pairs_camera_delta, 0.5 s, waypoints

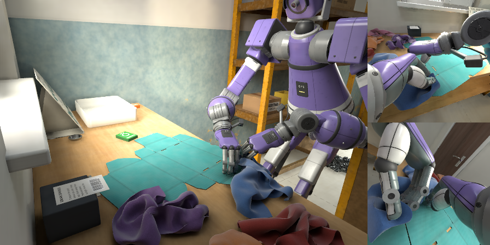R 160 158 774, 1 100 -1, 8 -1 -100, 0, tips 13 51 121, 22 45 123, 4 50 124, -13 51 122. L 220 109 841, -34 58 74, 85 -15 51, 0, tips 25 -46 123, 20 -60 126, 8 -48 126, -12 -50 121. Base. Camera 1155, 2 -94 -33

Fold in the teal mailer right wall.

R: position x=-1 y=+22 z=+11 rotation rx=+1.8 ry=-0.1 rz=+0.4 thumb thumb_x=+5 thumb_y=+20 thumb_z=-12 index index_x=-3 index_y=-13 index_z=-6 middle middle_x=+1 middle_y=-9 middle_z=-4 ring ring_x=+0 ring_y=+0 ring_z=+0 | L: position x=+2 y=-1 z=-15 rotation rx=-5.9 ry=-0.4 rz=-5.5 thumb thumb_x=-6 thumb_y=-25 thumb_z=-13 index index_x=-1 index_y=+19 index_z=-8 middle middle_x=-3 middle_y=+11 middle_z=-6 ring ring_x=+1 ring_y=+4 ring_z=-1 | base forward=+0 left=+0 turn_left=+0.0
